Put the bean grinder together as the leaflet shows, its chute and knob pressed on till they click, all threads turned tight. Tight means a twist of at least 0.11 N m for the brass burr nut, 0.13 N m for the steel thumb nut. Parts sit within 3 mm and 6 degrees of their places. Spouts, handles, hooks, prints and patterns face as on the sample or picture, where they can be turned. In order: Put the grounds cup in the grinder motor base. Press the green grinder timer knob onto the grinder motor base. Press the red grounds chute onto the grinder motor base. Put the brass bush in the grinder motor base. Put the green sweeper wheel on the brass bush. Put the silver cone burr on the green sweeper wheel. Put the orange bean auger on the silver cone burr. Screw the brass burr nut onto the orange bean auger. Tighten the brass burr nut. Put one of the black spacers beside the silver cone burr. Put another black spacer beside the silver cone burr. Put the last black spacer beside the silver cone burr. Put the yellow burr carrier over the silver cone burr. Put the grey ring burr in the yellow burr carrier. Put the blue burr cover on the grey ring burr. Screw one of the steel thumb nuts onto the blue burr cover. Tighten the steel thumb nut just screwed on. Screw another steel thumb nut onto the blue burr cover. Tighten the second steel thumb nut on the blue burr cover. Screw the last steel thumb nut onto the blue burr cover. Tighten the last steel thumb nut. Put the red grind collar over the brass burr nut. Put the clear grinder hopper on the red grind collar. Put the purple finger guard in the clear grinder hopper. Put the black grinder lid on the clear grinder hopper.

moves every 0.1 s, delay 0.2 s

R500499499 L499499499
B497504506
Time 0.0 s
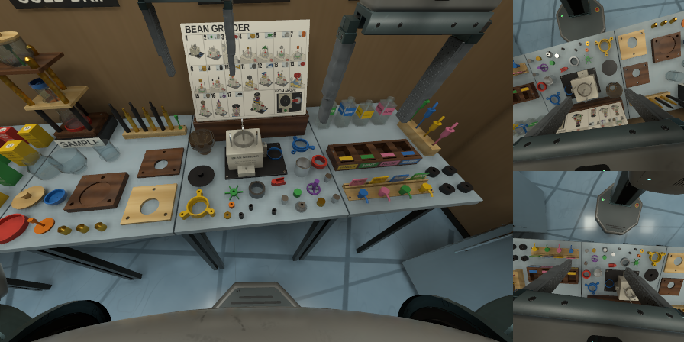C552 R545551318500600500400500499128e626498299 L468551361500600500400500499128e396497317

B489514519
B480524531
R492497495 B478526535
B484520527
hold
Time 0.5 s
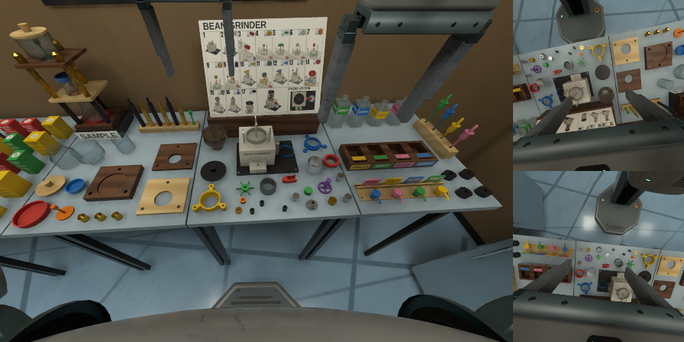C552 R544551317500600500400500499128e626497299 L467551360500600500400500499128e395497316

L511502504
hold
hold
hold
hold
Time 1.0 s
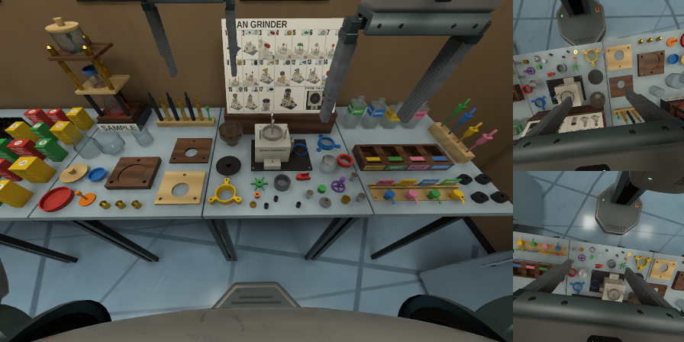C552 R545552318499600499400499499128e625499298 L468552361499600499400499499128e395497317

hold
hold
hold
R502500500
hold
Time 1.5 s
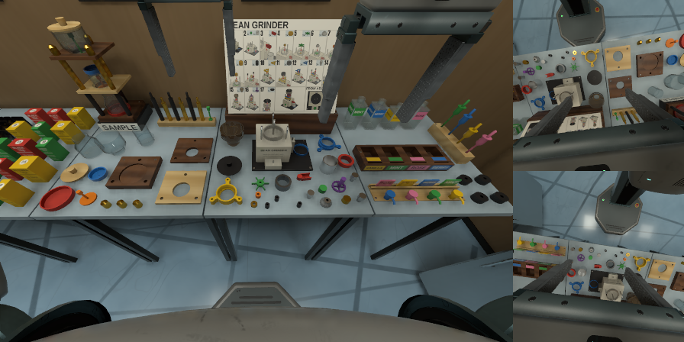C552 R545551318500600500400500499128e627498300 L468551361500600500400500499128e396498317

hold
hold
R501504503500501500500 L492499496
R504511509500502500500 L483500493
R509523520500504500500 L466499488
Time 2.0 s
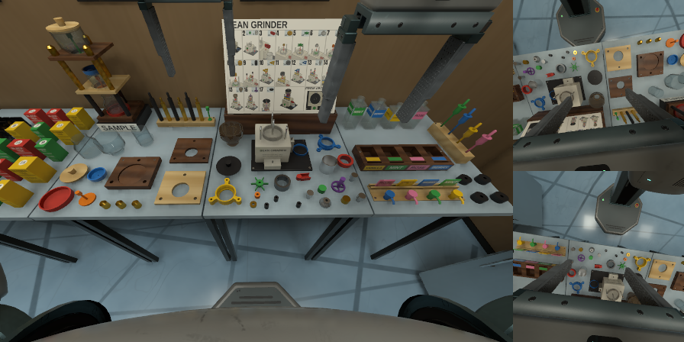C552 R545551318500600500400500499128e627498299 L468551361500600500400500499128e396497317

R513533528500506500500 L451499482
R516541535500508500500e510528509 L440499478e450509472
R517545539501510500460 L435499476e447511467
R519547541501512499460 L433499475e448513464
R520548541501513499460 L432500474e450516463
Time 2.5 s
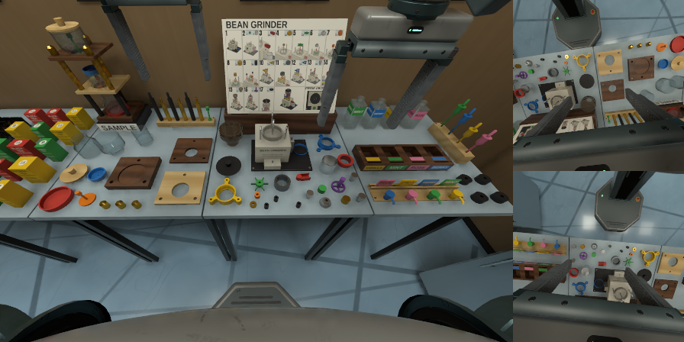C552 R549562328499600499400499506127e629505302 L452551356500600500400500499128e384500311

R520549542501513499480 L432500475e452518462
R520549542501513500500 L432499475e455520461
R519550541501512500500 L432499475e458521461
R518551538501511500500 L432499475e461523460
R516554533501508500500 L434499475e464523460
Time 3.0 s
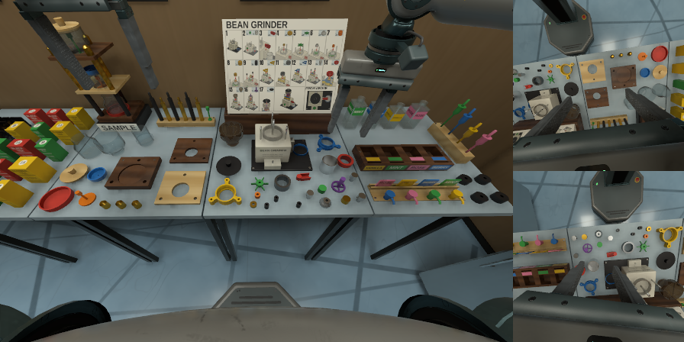C552 R558584346500600499403500525068e633519306 L422551345500600500400500499128e359508292

R513558527501506500500 L437500476e469523463
R510561519 L449500480e477518470
R506559512 L463499485
R503549505 L479499491
R502535502 L490499495
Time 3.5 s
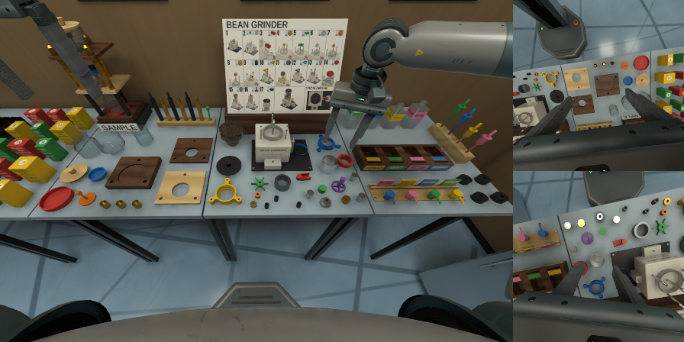C552 R563605357500600499406500533068e634528309 L400552338501600500400501499128e348515279

R501520500
hold
hold
hold
hold
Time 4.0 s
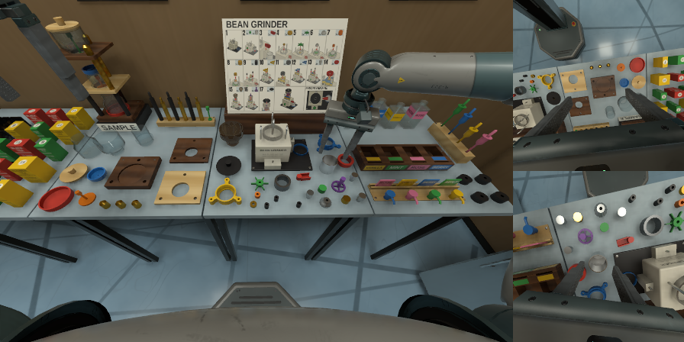C552 R563616358500600500406500533068e634535311 L396551336500600500400500499128e346517276

hold
hold
R501499498 L502498498
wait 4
R501506499
R502513499
R502523498500501499500
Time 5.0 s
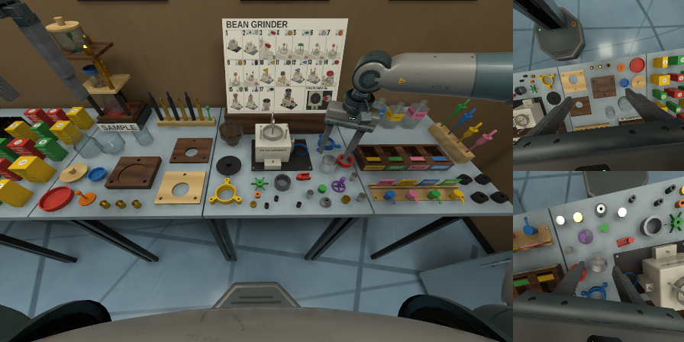C552 R564616358500600500406500533068e634535311 L396551336500600500400500499128e346517276

R502529498
R501527499e497511505
R500521499
R500512499
hold
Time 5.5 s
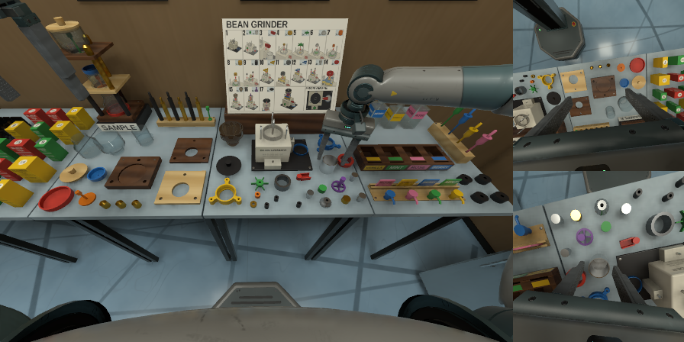C552 R564625357501600500406501534068e633540312 L396551336500600500400500499128e346517276

hold
hold
R501499499500500500481
hold
hold
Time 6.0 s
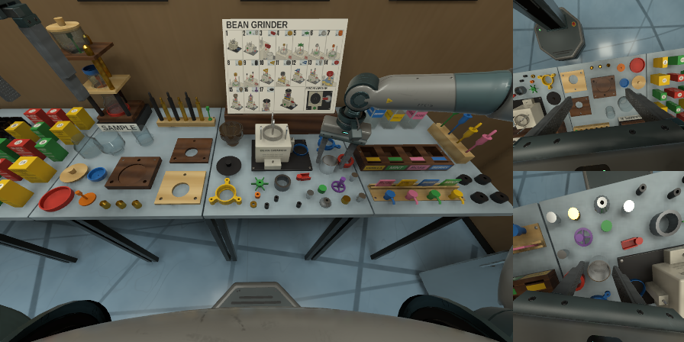C552 R564628357501600500406501534068e633541312 L396551336500600500400500499128e346517276

hold
hold
R500499499501500501497
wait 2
R500499500500500500500
hold
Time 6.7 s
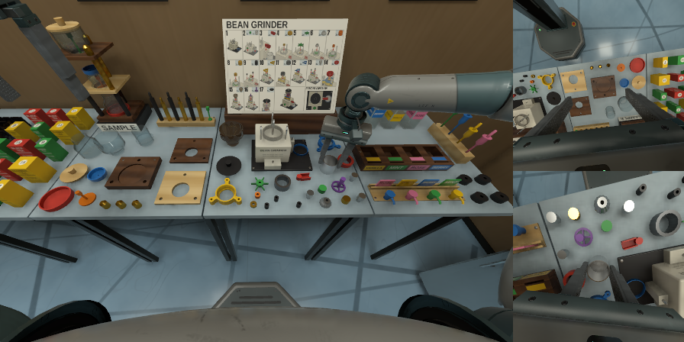C552 R564628357500600500406500534051e634541312 L396551336500600500400500499128e346517276

hold
hold
R499493500
R495487504500501500500
R486480514500507500500
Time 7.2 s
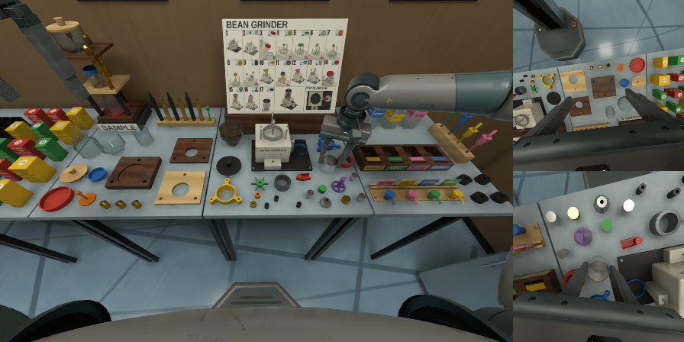C552 R564628358500600500406500534051e633541312 L396551336500600500400500499128e346517276

R476476524500515500500
R467476534500525500500
R461478540500532500500
R460483541501534500500e453489532
R462487538501531500500
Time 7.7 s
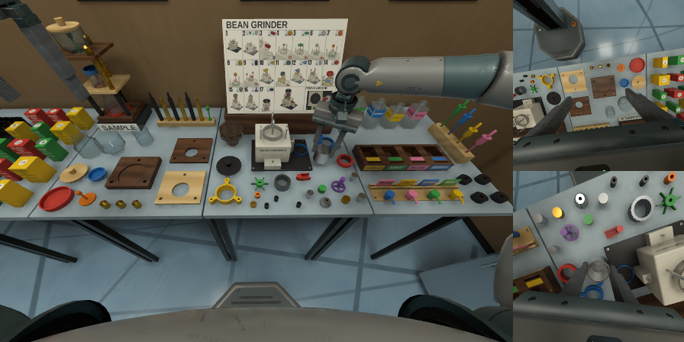C552 R556621366500600500414500550051e627538317 L396551336500600500400500499128e346517276

R471494530501522500500
R480500520
R490503511
R496502504
hold
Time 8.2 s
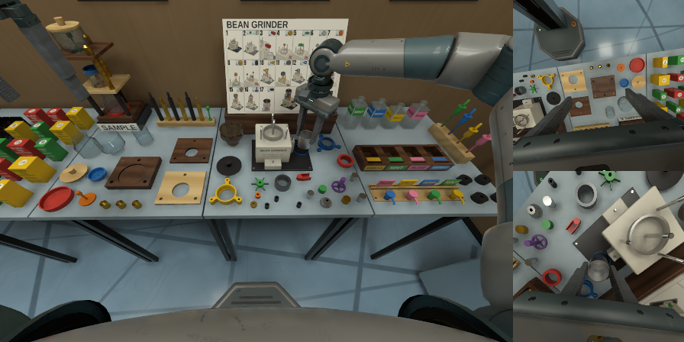C552 R544618379501600500435501576051e611535328 L396552336500600500400500499128e346517276

hold
hold
R501504499
R500509499500500501500
R500514499
R501516499
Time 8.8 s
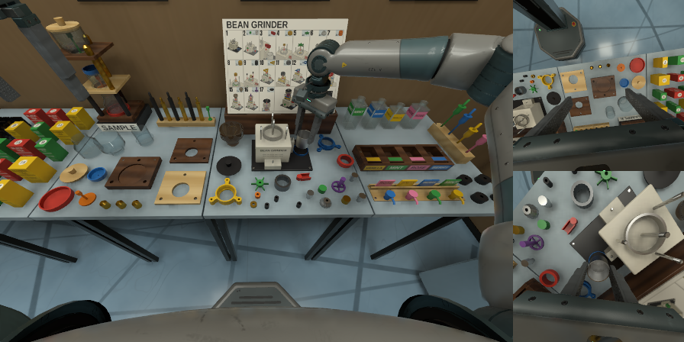C552 R543619380500600500435500576051e610536329 L396551336500600500400500499128e346517276

R501514499
R501512499
R501509499
R501508499
hold
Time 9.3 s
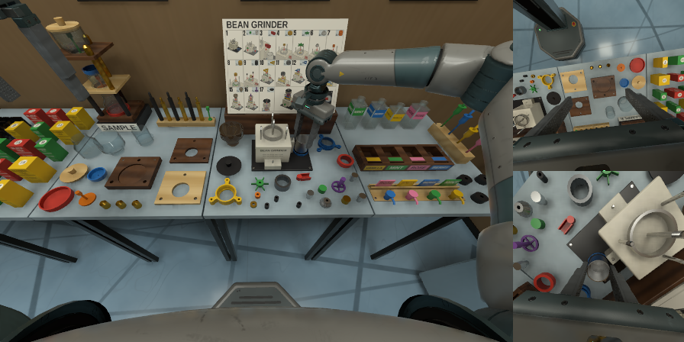C552 R543625380500600500435500576051e610539329 L396551336500600500400500499128e346517276

hold
hold
R500500499500500500508
hold
hold
hold
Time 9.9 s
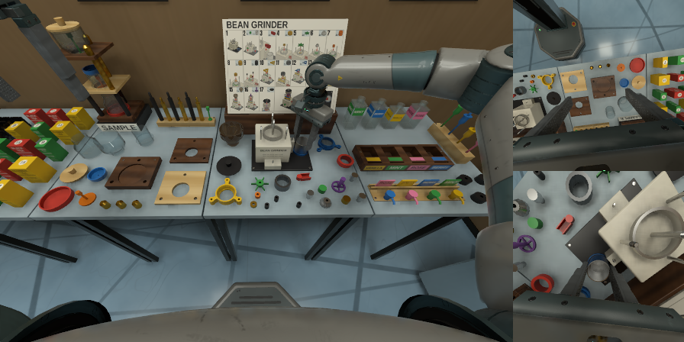C552 R543626380500600500435500576051e609540330 L396551336500600500400500499128e346517276

hold
hold
R501498499
R501490499
R501480498
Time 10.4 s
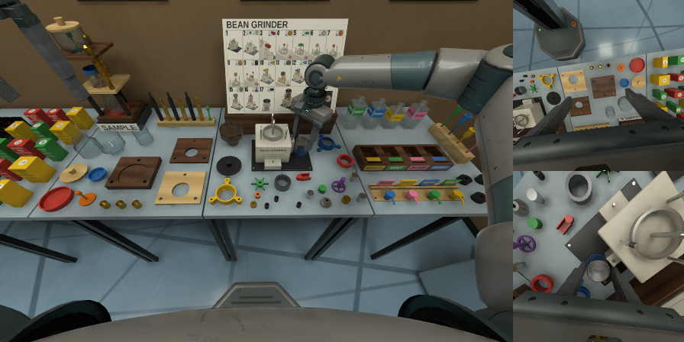C552 R543627380500600500435500576059e609540329 L396551336500600500400500499128e346517276

R502463495
R504451489500499500500e508473491
R508454474500495500500e516473486
R512467459500488500500
R515488444500482500500
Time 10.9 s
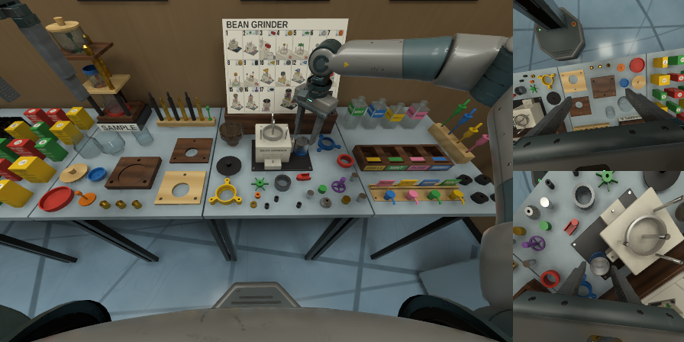C552 R544613377500600500434500575059e612533327 L396551336500600500400500499128e346517275

R518505436500477500483
R519517432500474500500
R520522430499473500500e535512475
R519526432499474500500e532513476
R517527436499478500500e528514478
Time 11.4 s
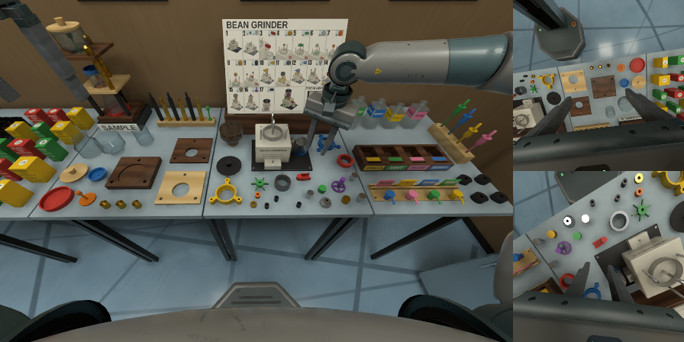C552 R549613356500600501417499556042e623532319 L396551336500600500400500499128e346517276

R512527451499485500500e520516485
R508525468499492500500e511514492
R504517483e505509497
Re501506500
hold
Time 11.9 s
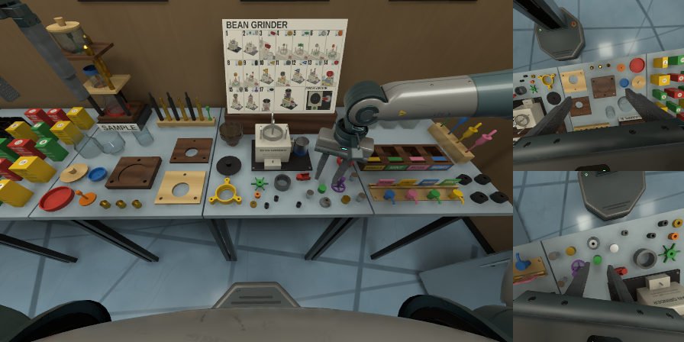C552 R554623336500600501406499534042e634537311 L396551336500600500400500499128e346517276

hold
hold
hold
R501505500
R500512500
R500520499
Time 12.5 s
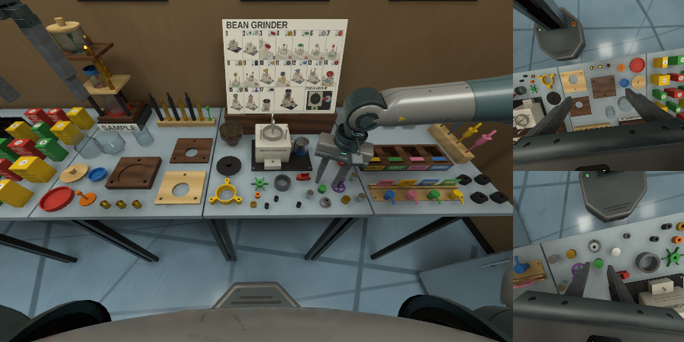C552 R555625335500600500406500534042e634539311 L396551336500600500400500499128e346517276

R500524499
R500522499
R500518499
hold
R501505499
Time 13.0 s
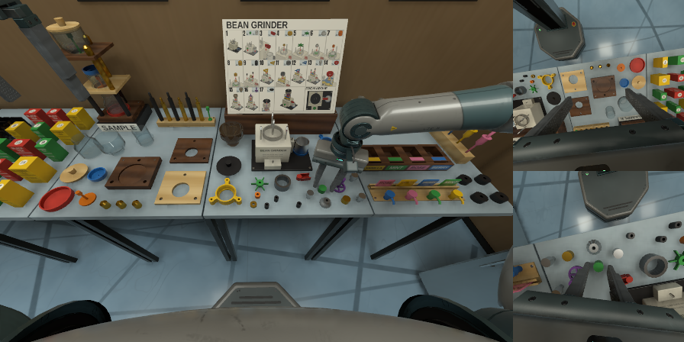C552 R555632335500600500406500534042e634543312 L396552336500600500400500499128e346517276

hold
hold
hold
R500499499500500500471
hold
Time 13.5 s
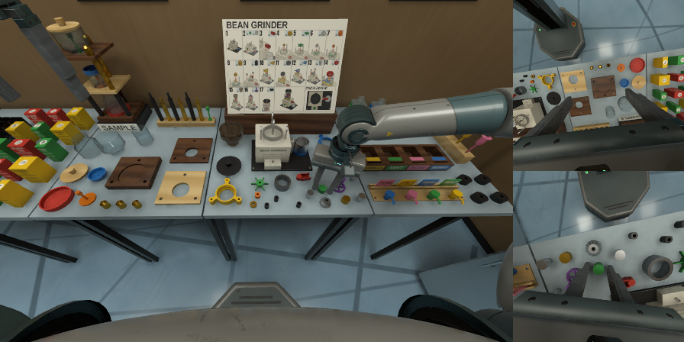C552 R555635335500600500406500534042e634545312 L396551336500600500400500499128e346517276

hold
hold
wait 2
R499492500
R496483502500499500500
R483473510500497500500e483481513
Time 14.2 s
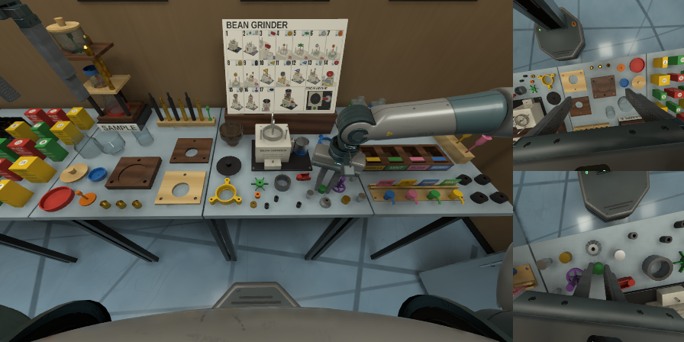C552 R555635335500600500406500534024e634545312 L396551336500600500400500499128e346517276

R469469518500494500500
R454471527500489500500
R445478533500485500500
R440483535500483500500
R439487536501482500500
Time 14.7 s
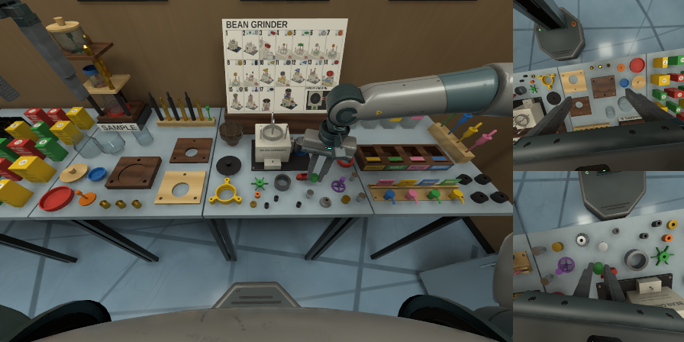C552 R544625341500600500404500526024e626538318 L396551336500600500400500499128e346517276

R439489535501483501500e440495532
R442492533501484501500
R454498527501489501500
R468503519
R483504510
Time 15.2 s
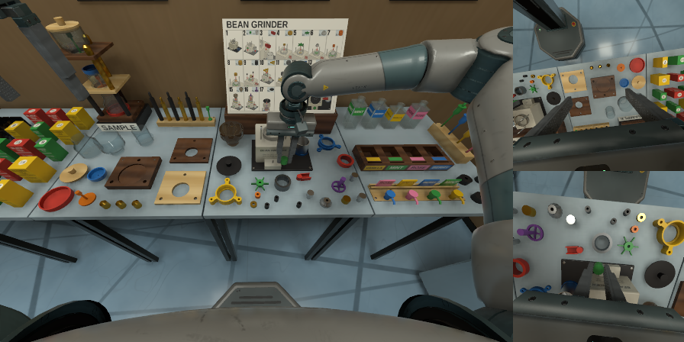C552 R519621357500600499400500502024e599536334 L396551336500600500400500499128e346517276

hold
hold
hold
hold
R501504499
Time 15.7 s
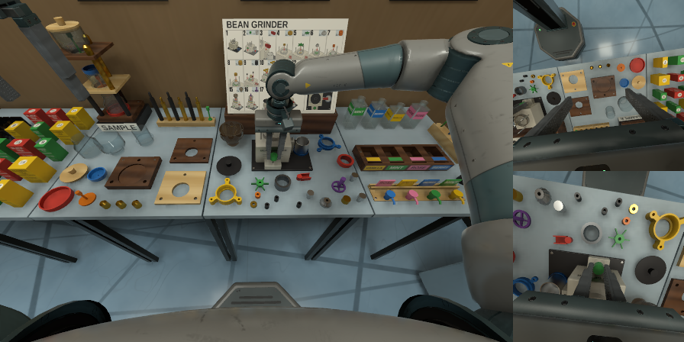C552 R514622359500600500400500500024e595537336 L396551336500600500400500499128e346517276

R501508500
R501512500
R501512500500499500500
R501511499
R501511499
R501512499500500500500
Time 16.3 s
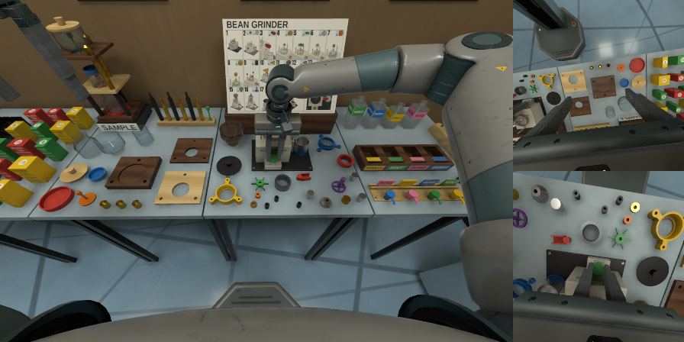C552 R514625360500600500400500500024e594539336 L396551336500600500400500499128e346517276

R501513499
R501516499
R501519499
R501520499
R501519499
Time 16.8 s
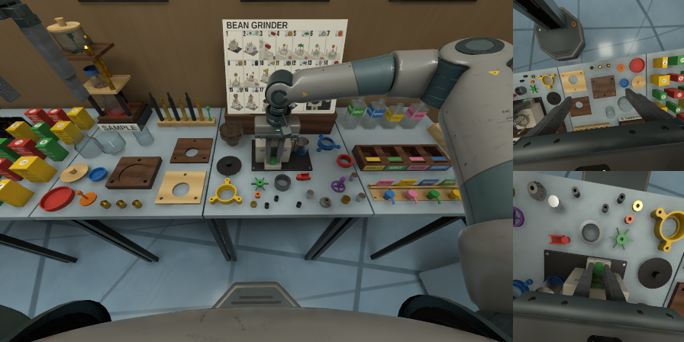C552 R514627360500600500400500499024e594541337 L396551336500600500400500499128e346517277

hold
hold
hold
hold
R501513499
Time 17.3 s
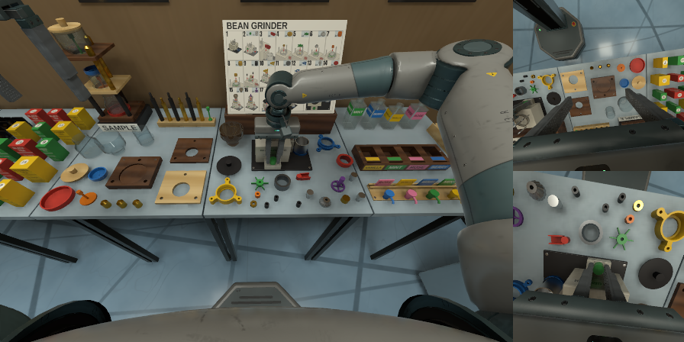C552 R514628361500600500400500499025e594541338 L396552337500600500400500499128e346517277

R501508499
R501504499
R501500499
R501498499
R501497499
hold
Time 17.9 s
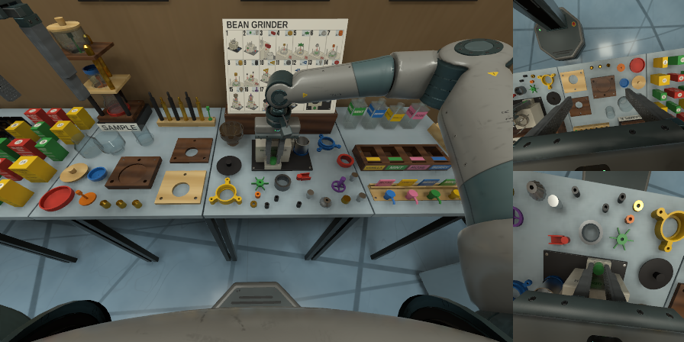C552 R514628360500600500400500499024e594541337 L396551336500600500400500499128e346517276

hold
R501497499500500500510
R501497499500500500508
hold
L501499499
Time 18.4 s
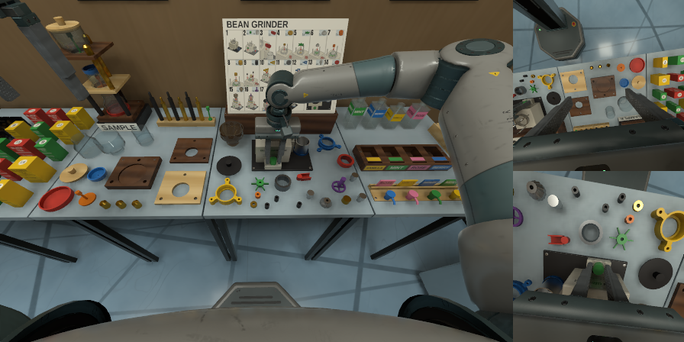C552 R514628360499600500400499499034e594541336 L396551336500600500400500499128e346517276

R501499499
R501492499
R501482499
R502464498e500477497
R505451497500501500500
R511450494500508500500
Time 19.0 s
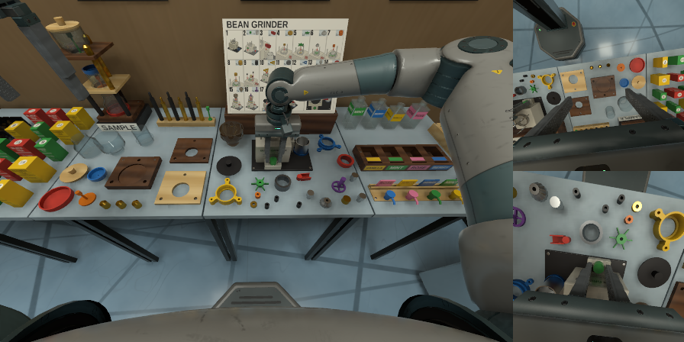C552 R514624360500600500400500499032e595538336 L396551336500600500400500499128e346517276

R519461490500517500500
R525478487500534500500
R528491486500549500500e524488487
R529502485499560500500e525493487
R530509484499565500500e524496487
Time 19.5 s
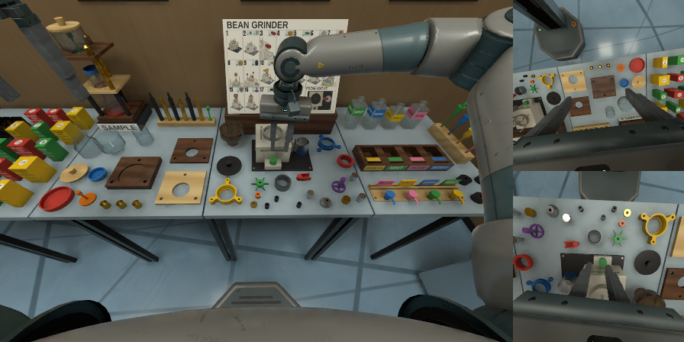C552 R520609357500600500402500522032e602528331 L396551336500600500400500499128e346517276

R530515484499568500500e524502488
R531518484500567499500e524503488
R531525484500558500500e525509488
R530532484500546500500
R523533487500529500500
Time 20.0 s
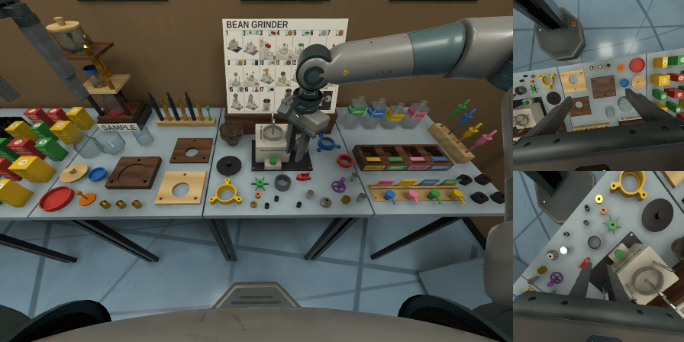C552 R530613352500600500449500586032e610527327 L396551336500600500400500499128e346517276

R515529492
R507519495
R503510498
hold
hold
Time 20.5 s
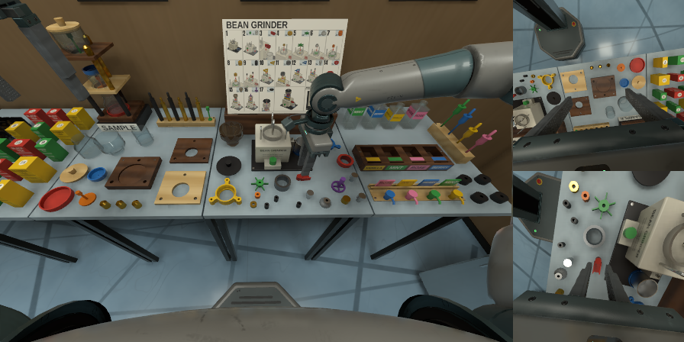C552 R539625347500600500488500599032e617533324 L396551336500600500400500499128e346517276

hold
R500505499500501500500
R500512498
R500520498
R500524498
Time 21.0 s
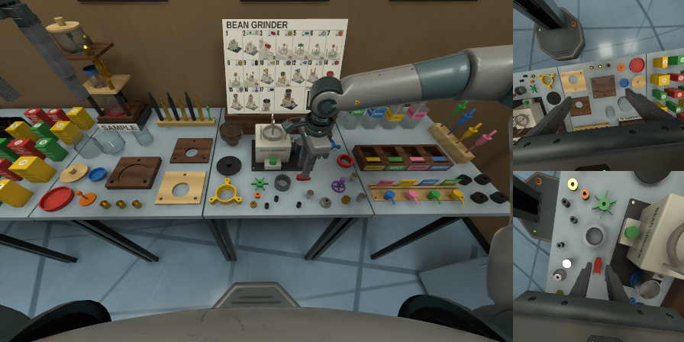C552 R539626347500600500489500599032e617534324 L396551336500600500400500499128e346517276

R501522499
R501518499
R501510499
hold
hold
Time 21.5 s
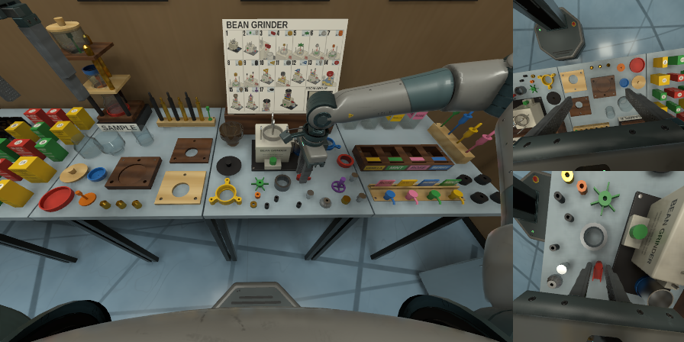C552 R539635347500600499489501599032e616540326 L396551336500600500400500499128e346517276

hold
R501500499500500501477
hold
hold
hold
hold
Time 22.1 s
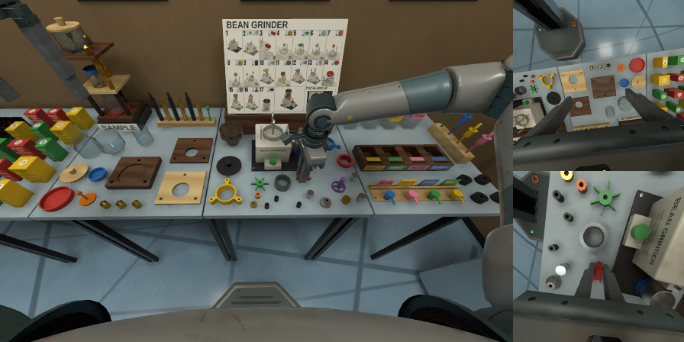C552 R539635347500600499489500599021e616540325 L396551336500600500400500499128e346517276

hold
R500493499e499494500
R500484499e499488499
R500468499
R501454500
R500443505
R499441513500501499500
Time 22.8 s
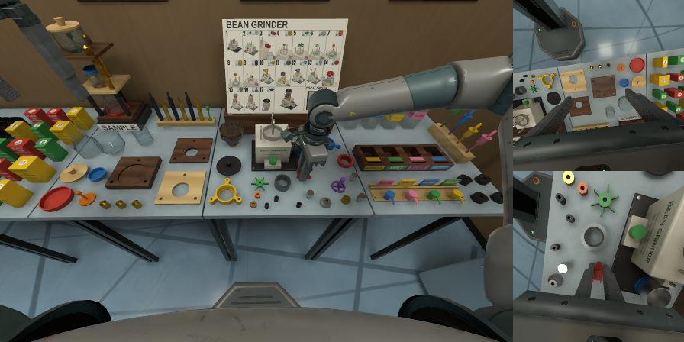C552 R538632347499600500489500599021e617537325 L396551336500600500400500499128e346517276

R497448527500502499500e490473500
R495460541500504500500e482480506
R493474553500506500500
R493487560500507500500
R493499560501506500500
